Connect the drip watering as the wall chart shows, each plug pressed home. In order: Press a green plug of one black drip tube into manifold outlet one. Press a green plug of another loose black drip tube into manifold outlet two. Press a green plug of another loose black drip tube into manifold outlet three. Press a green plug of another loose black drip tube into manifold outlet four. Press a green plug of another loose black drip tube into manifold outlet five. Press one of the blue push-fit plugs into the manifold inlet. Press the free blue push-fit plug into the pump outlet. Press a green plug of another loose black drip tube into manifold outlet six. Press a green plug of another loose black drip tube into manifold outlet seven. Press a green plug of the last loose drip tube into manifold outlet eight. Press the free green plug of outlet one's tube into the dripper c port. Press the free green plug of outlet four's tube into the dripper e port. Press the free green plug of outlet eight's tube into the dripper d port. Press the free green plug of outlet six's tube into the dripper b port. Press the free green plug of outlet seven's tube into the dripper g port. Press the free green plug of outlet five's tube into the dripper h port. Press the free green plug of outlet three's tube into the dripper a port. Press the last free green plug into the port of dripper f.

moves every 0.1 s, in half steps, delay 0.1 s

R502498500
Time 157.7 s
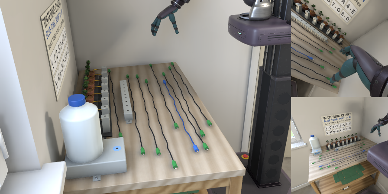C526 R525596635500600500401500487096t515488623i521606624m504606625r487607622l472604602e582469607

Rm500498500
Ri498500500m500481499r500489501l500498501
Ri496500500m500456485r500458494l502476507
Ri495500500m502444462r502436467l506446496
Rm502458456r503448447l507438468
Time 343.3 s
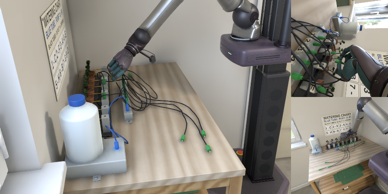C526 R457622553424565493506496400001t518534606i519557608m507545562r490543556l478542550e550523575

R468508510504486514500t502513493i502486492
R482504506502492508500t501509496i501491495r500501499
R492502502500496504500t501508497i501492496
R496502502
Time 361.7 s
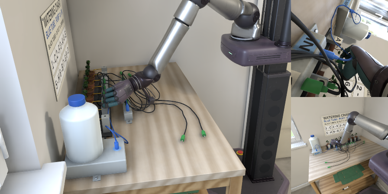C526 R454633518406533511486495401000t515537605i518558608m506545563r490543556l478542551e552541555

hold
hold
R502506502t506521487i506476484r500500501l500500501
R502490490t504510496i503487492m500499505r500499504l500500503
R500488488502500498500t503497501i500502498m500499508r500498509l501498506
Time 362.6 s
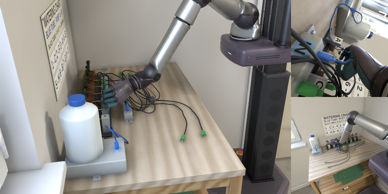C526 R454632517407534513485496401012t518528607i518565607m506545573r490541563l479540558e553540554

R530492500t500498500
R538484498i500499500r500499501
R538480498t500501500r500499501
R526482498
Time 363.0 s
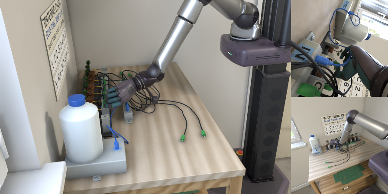C526 R459631516407534513485496401014t517525607i518566608m506543574r490540565l478539559e556536553

Rt500506498i501495498m500500498r500500499l501500499
Rt500501499i500499500m500500501r500500501l501500500
R502498502t500504499i500496499m500500499r500500499l500500499
Rt500499501i500502501m500500501r500500501l500500501
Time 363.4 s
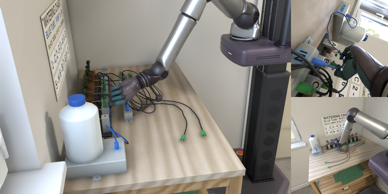C526 R461629516407534513485496401009t517529606i518564607m506543574r490540566l479539559e557535552

R504494502i500502501
R514474500500502498500
R526454496496506494500
R550442489488518480500
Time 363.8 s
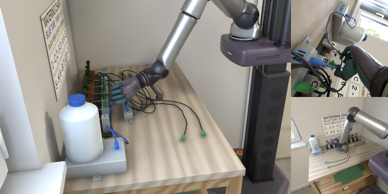C526 R463626515408535514484496401011t517528607i518565608m506543574r490540566l479539560e559531553

R572444485478530466500
R590458479470538456500
R598476477464542454500
R602492477462542454500
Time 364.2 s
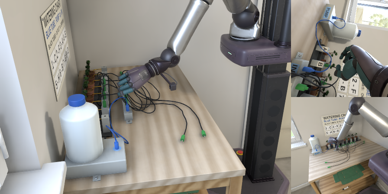C526 R477619512422558523462486408011t517528607i518565608m506543574r490540566l479539560e571519553

R602500477460542454500
R604508477460540454500
R608514475458540456500
R610520475458540456500
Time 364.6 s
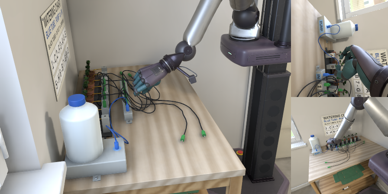C526 R496621507447582522437479426011t517528607i518565608m506543574r490540566l479539560e581512552

R612524475456540458500
R610530477456540458500
R610534475456540458500
R610538477456540458500
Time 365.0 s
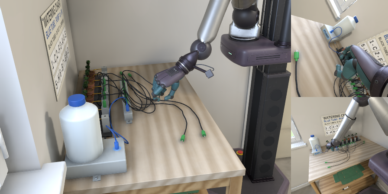C526 R517627501474596506416480450011t517528607i518565608m506543574r490540566l479539560e585509553

R610542475456540460500
R610548477454542462500
R608552477454542466500
R602554477456540470500
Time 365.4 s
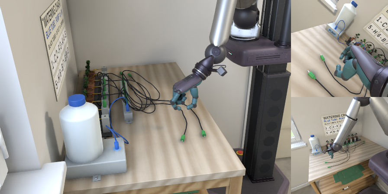C526 R537635495495598482403491477011t517528607i518565608m506543574r490540566l479539560e585510552

R592552479460534476500
R574546483470526482500
R554536489480516490500
R532522494490508494500
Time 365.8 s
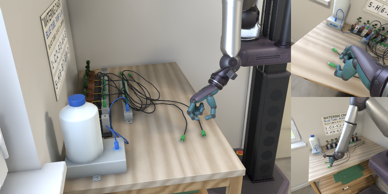C526 R551644491501593463400499496011t517528607i518565608m506543574r490540566l479539560e582516548

hold
hold
hold
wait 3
R500498504
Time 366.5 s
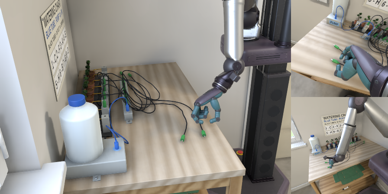C526 R553645490501592462400500497011t517528607i518565608m506543574r490540566l479539560e582517547

hold
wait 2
R494512494500504500500
R486524486500508500500
R484536482500508500500
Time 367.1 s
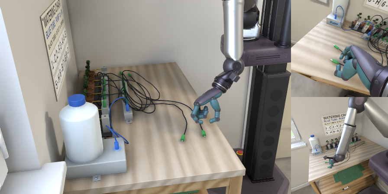C526 R552646490501592462400500498011t517528607i518565608m506543574r490540566l479539560e581519546

R488540486500508500500t500505500i500495500
R494538494
R498530498i500495500
R500520500t500502500i501495500
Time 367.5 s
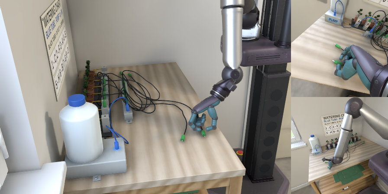C526 R549653488500593462400500502005t517532607i518561608m507543574r490540566l479539560e579525541

R502512502i501495500
R502506502t500497500i500497500
Rt501507496i502492495m500500499r500500499l500500499
Rt502518490i503484489m500500497r500500497l501500497
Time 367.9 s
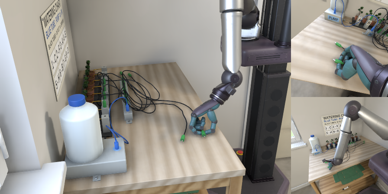C526 R549655487499592462400500502004t518532606i518558608m507543574r490540566l479539560e579526541

Rt503525484i505479483
Ri504479485m500500497r500500497
Rt503524485i504477484m500500497r500500497l501500497
Ri505477484m500500497
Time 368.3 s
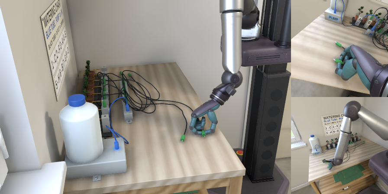C526 R549655487499592462400500502000t518535605i519557607m507543570r490540563l479539557e579527541

Rm500500497r500500497
Rm500500497r500500497l500500498
R502500504t503522485i505478484m500500497l500500498
R506488508t503520487i505480486m500500497r500501497
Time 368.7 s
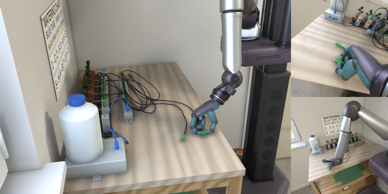C526 R549655487499592462400500502000t518535605i519557607m507543567r490540559l479539554e579527541

R512472518t502519489i504481488l500501498
R530452542502496502500t502516490i504483489m500501498
R547440572506490502500t502512493i503487492m500501498r499501498
R551434601514474506500t501507496i502490495m500501498l500501499
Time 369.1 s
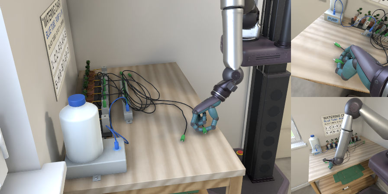C526 R552650491500593463400500501000t518535606i518557607m507544564r490541557l479540552e582519545

R541430622520460510500i502491496m500501498r500501499
R517430636522448520500t501509496i502490495m500501499r500502499l500501499
R495432642520444526500t501511494i502488493l500501500
R473440642516450528500t501513493i502487492m500500501
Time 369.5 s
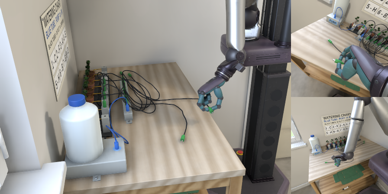C526 R558638513499596474403493476002t518534606i519557608m507545562r490542555l478541551e585504560

R453446638514458528500t501514492i502486491
R435454633510468526500t501516491i502484490
R423458629508474526500t502516491
R413464623508478528500
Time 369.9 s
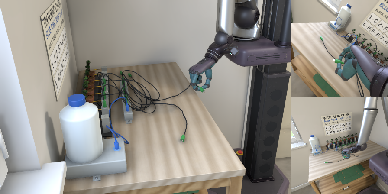C526 R549629537489597481414481452001t517535606i520557608m507545563r490543555l478542551e581497577

R405468619508480530500i502485490
R397474613508482530500
R391476609508480532500
R387480605510478534500
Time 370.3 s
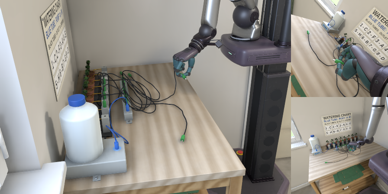C526 R531623558474595483425469442001t517535606i519557608m507545563r490543555l478542551e575496591

R383484603514474536500
R381486599518468536500
R377490595520464536500
R375492591524460538500
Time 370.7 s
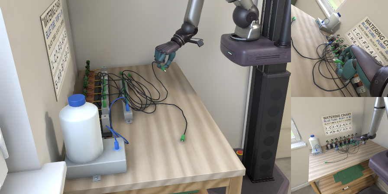C526 R509620576456589486444461427001t517535606i519557608m507545563r490543555l478542551e566501600

R373494585528456540500
R379496577536454540500
R385500571542454538500
R393502563546454538500
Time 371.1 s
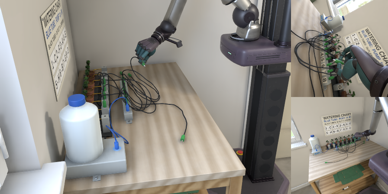C526 R486619591440579488475467409001t517535606i519557608m507545563r490543555l478542551e556509605

R395504559548456538500
R387508559542458542500t503514493i502486492
R377510559534462542500t503513493i502487492
R379514555520472532500t502511495i501489494
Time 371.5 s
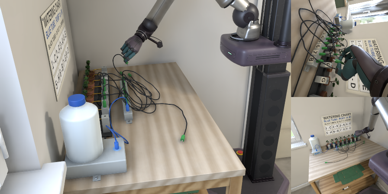C526 R466620602426566490506492400001t518534606i519557608m507545563r490543555l478542551e546519607

R392516547510484518500t502512494i502488493
R418514535t502514492i503487492
R442510523t502516491i503485490
R464506512
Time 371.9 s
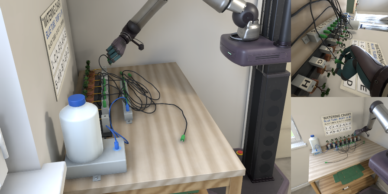C526 R447623610421559487516500401001t518534606i519557608m507545563r490543555l478542551e538531612

R480504506t502514493i503487492
R490500504t501509496i501491495
R496500502t501506497i501493497
hold
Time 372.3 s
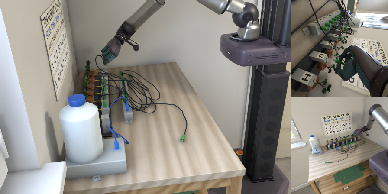C526 R443623612420559487516500401002t518534606i518557608m507545563r490543555l478542551e537534613

hold
hold
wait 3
R504498498
hold
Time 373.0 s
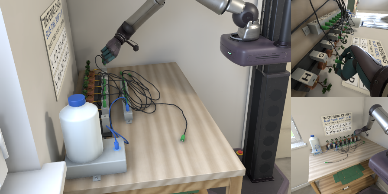C526 R443624612420559487516500401002t519534606i518557608m507545563r490543555l478542551e537534613

hold
hold
hold
R500504500498500512500
R500510500498500524500
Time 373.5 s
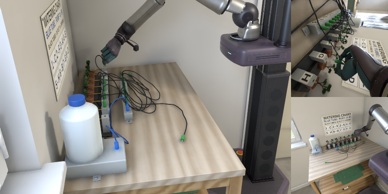C526 R443623611419558487516500401002t519534606i518557608m507545563r490543555l478542551e537534613

R500518500496500532500
R500520500496500534500
R500522500496500530500
R500526500496500524500
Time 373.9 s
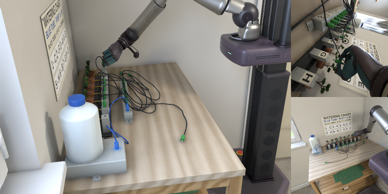C526 R442627611410541486516501401002t519534606i518557608m507545563r490543555l478542551e536538617

R502520498498498516500
R502514500
R502506500
R502506500
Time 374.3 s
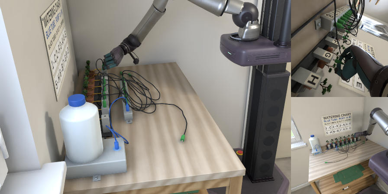C526 R442629611407534485516502401002t519534606i518557608m507545563r490543555l478542551e535541618

R502506500
R502508500
R502510502
R502512504t500507497i502492495
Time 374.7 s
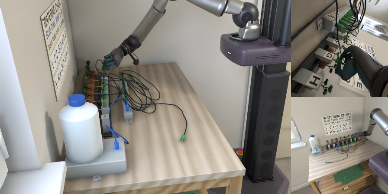C526 R442631611407534485516502401002t518534606i518557608m507545563r490543555l478542551e534542618

R502512504t501509496i502490494
R502510504t501511495i502488493
Rt502512494i502487492
Rt503514493i503486491
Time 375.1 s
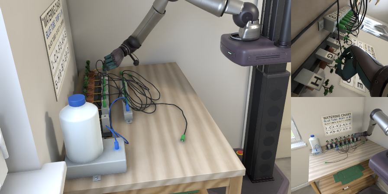C526 R442631611407534485517501401002t517534606i519557608m507545563r490543555l478542551e534543619

Rt503515492i503484490
Ri501484489
Ri503484490
hold
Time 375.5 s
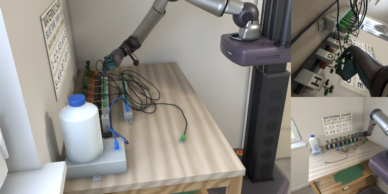C526 R442631611407534485516501401001t517535605i519557607m507545563r490543555l478542551e534543619

Rt504516491i504483489
R502514508500504500500t504523486i505478483
R502522512500508500500t505524485i506477482
R502530512500516500500i506476482
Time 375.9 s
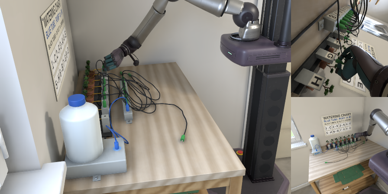C526 R442632611407534486515501401001t517536605i518557607m507545563r490543555l478542551e534543619

R502532514502526498500t505524485
R506534512502538498500t504524484
R508534512502548498500
R508534512502540496500
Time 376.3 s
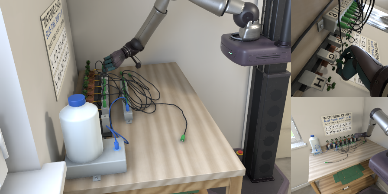C526 R442634612406533504496500400000t515537605i518558608m507545563r490543555l478542551e535541617

hold
R506524514504510496500
hold
hold
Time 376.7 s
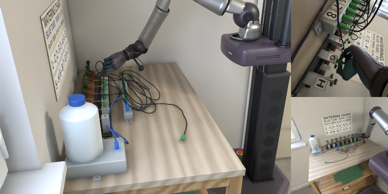C526 R442634613407534513486500401000t515537605i518558608m507545563r490543555l478542551e535538615

R502506500t505520487i505477485
R500492488t502509495i502489495
R500488486t500499500i500501500
Rt500498500i500503500
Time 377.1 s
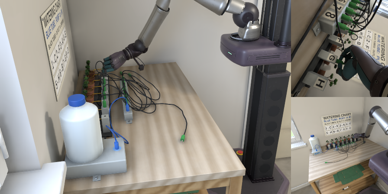C526 R442633612408536515485502401002t516535606i518558608m507545563r490543555l478542551e536537614

R502492492500500502500t499497500i499505500
R508492494t500494499i499508500m500499504r500499504l500499503
R518492494t500494500i499506500m500498507
R530492494t501495499i499503500m500498507r500498507l501498506
